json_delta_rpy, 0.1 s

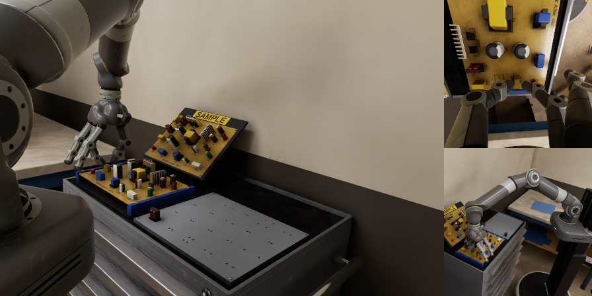R 696 253 59, -7 4 -100, -86 51 8, 16, tips 0 -22 175, 30 99 175, 0 17 178, -30 102 174. Base. Camera -177 -329 378, 93 25 -26, 27 -96 5

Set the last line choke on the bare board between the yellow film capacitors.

{"arm": {"position": {"x": -9.6, "y": -12.4, "z": 9.7}, "rotation": {"roll": -0.1, "pitch": 0.0, "yaw": -4.2}, "grip": 0.11, "index": {"index_x": 0.0, "index_y": 3.0, "index_z": -2.3}, "ring": {"ring_x": 0.0, "ring_y": 3.2, "ring_z": -2.8}}}
